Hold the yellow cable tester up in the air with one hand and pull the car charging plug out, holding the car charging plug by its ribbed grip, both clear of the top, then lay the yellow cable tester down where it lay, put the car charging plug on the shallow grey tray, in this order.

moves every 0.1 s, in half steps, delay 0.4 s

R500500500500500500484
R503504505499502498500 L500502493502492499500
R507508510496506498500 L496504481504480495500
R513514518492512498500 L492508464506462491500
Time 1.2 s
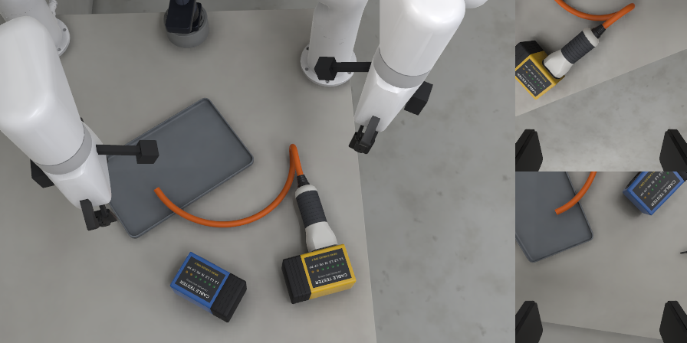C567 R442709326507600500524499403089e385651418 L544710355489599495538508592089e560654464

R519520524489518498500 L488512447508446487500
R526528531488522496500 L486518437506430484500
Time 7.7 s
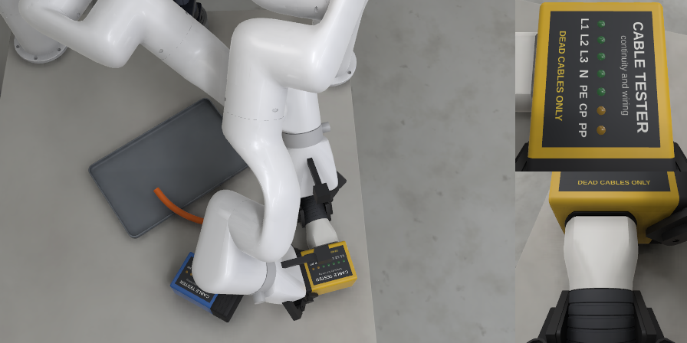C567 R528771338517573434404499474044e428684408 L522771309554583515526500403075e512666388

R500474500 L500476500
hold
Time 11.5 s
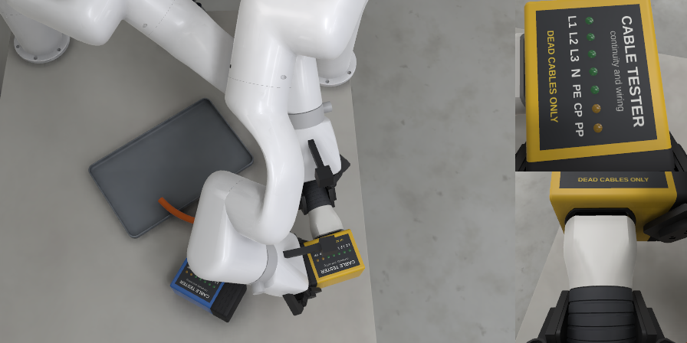C567 R527756338519573434404500472044e423675410 L521757308555583513523500403078e514661393

R509506538 L534488496496524498500
L521488488496510498500
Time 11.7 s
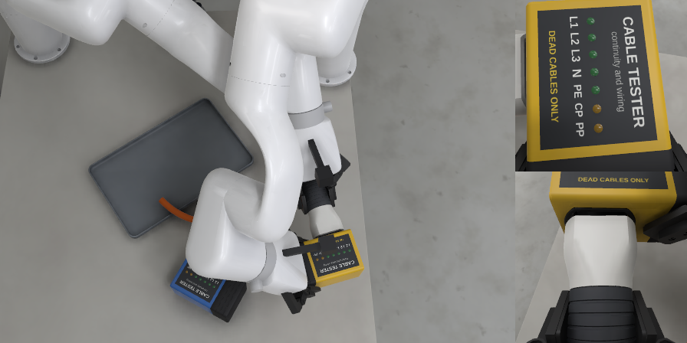C567 R528755340520573434404501472044e423675411 L523756309555583511519500402078e515659395

R498508528 L492490464497492499500
L505492475497506499500
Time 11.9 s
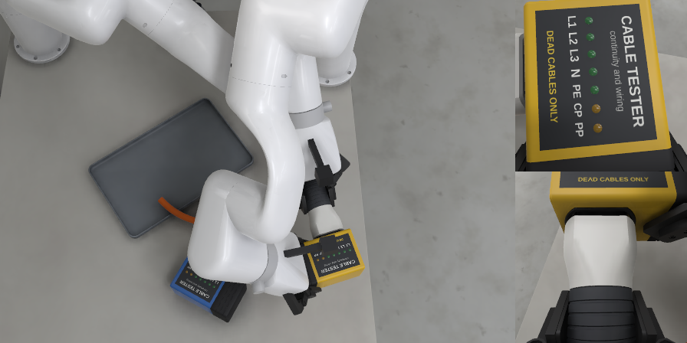C567 R527756339519573434404500472044e423675411 L521756308554583513523500403078e514660393

R509504538 L534488496497524499500
L521488488496510498500
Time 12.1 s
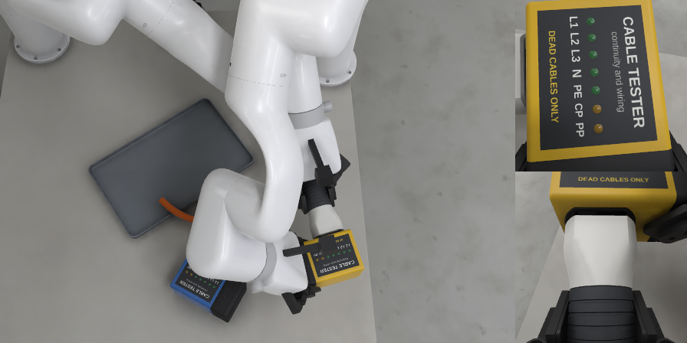C567 R528755340520573435404501472044e423675411 L523756309555583510519500402078e515659395

R498508528 L492490464496492498500
L505490475496508498500
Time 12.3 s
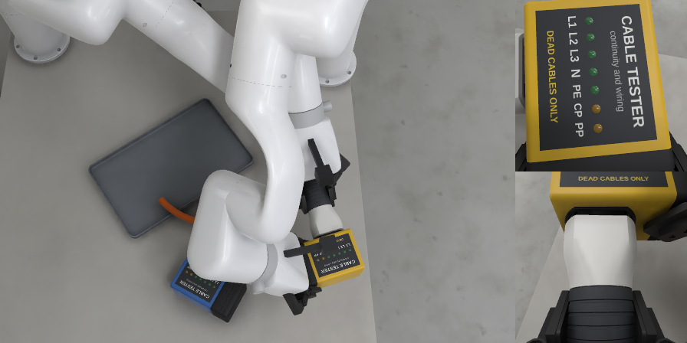C567 R527756339519573434404500472044e423675411 L521756308554583513523500403078e514661393

R509504538 L534488496497524499500
L521488485496510501500
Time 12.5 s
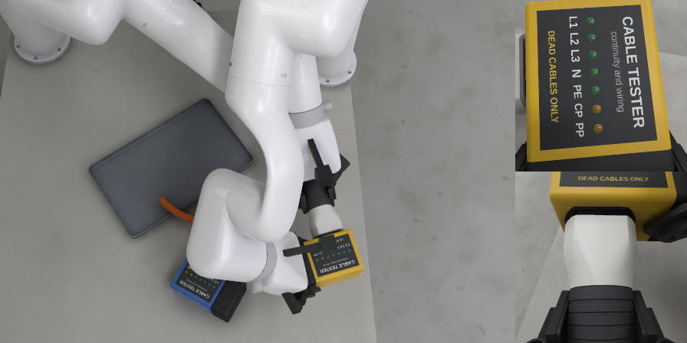C567 R528755340520573435404501472044e423675411 L523756309554583511519500402078e515659395

R498510528 L492490464496492498500
L505490475496506498500
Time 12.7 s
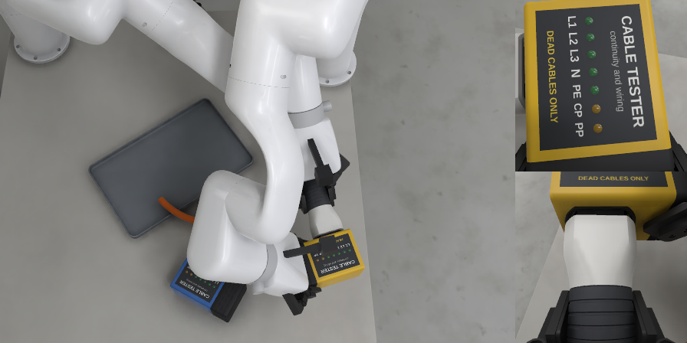C567 R526756339519573434404500472044e423675411 L521757308554583513523500403078e514661393

R509506538 L534488496497524499500
L523488487496510501500
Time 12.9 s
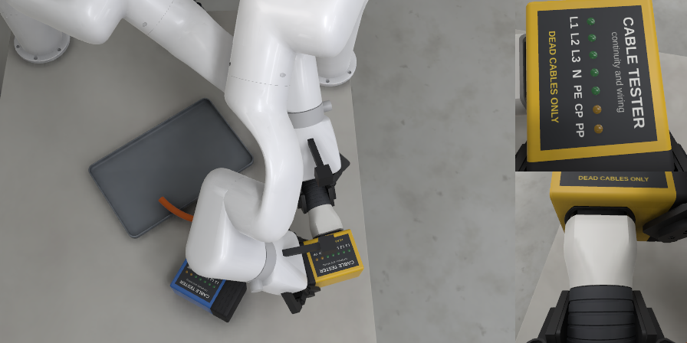C567 R528755340519573434404501472044e423675411 L522756309555583511519500402078e515659395

R498508528 L492490464496492498500
L506492477496506498500
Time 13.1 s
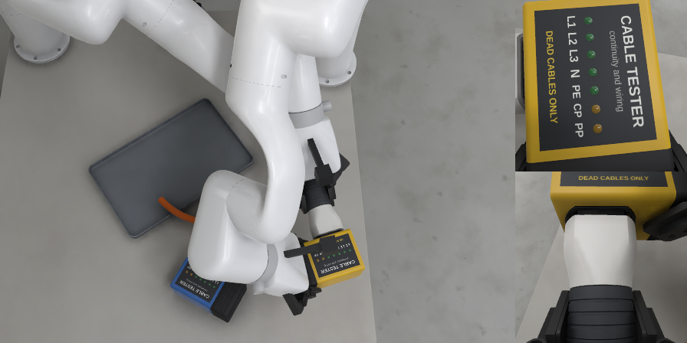C567 R526756339519573434404500472044e423675411 L521756308554583513523500403078e514661393

R509504538 L534488496496524498500
L521486485497510499500
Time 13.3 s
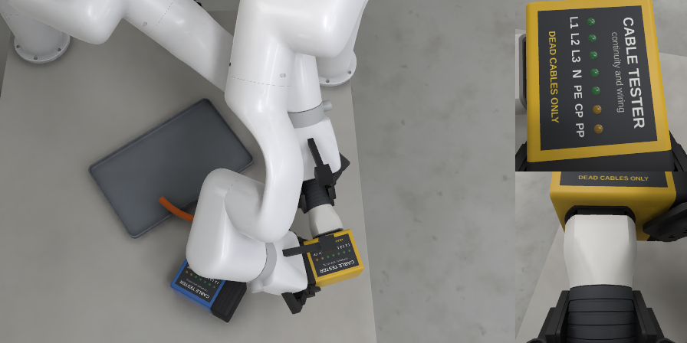C567 R528755340520573434404501472044e423675411 L523756309554583511519500402078e515659395

R497508527 L492490464497492499500
L506492477496506498500
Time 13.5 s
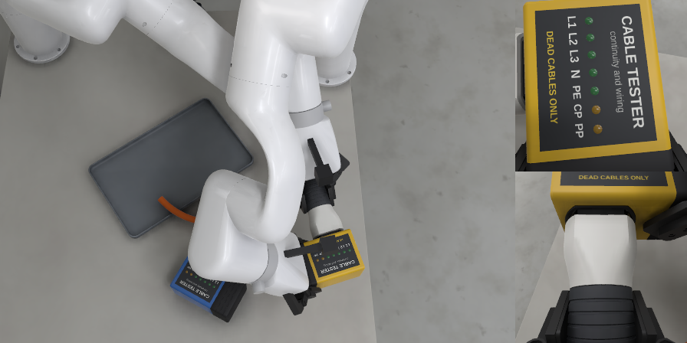C567 R526756339519573434404500472044e423675411 L521756308554583513523500403078e514661393

R509506538 L534488496496524498500
L520488486497510499500
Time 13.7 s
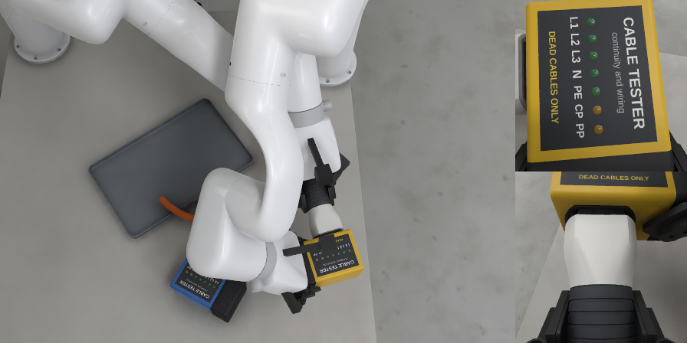C567 R528755341520573435404501472044e423675411 L523756309555583510519500402078e515659396

R497508527 L489490464496492498500
L493492468496498498500
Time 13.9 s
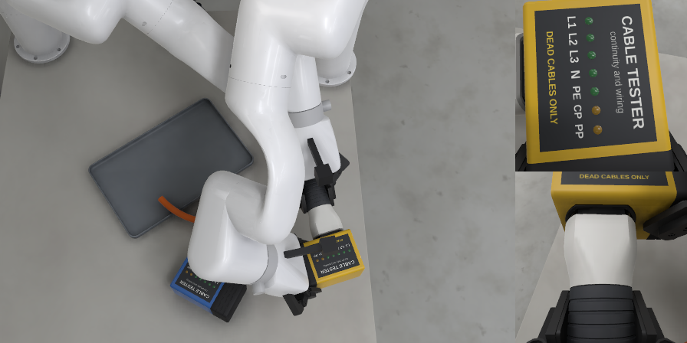C567 R526756339519573434404500472044e423675411 L521756308554583513523500403078e514661393

L513488486497512499500
L523486491496514501500
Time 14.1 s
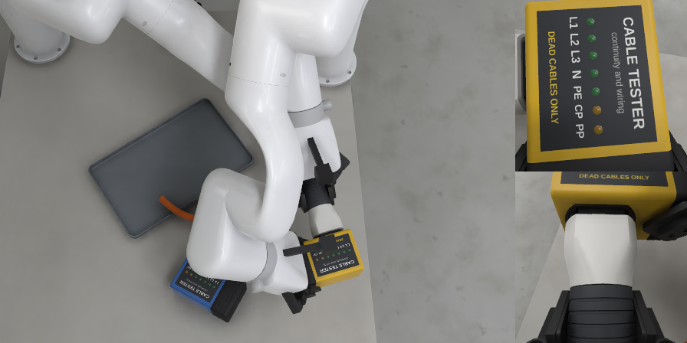C567 R528755341520573435404501472044e423675411 L523756309555583511519500402078e515659395

R507506534
hold
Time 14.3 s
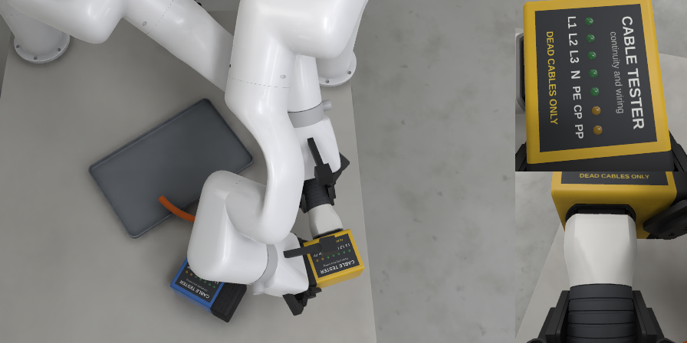C567 R526756339519573434404500472044e423675411 L521757308554583513523500403077e514661393

L514490481
hold
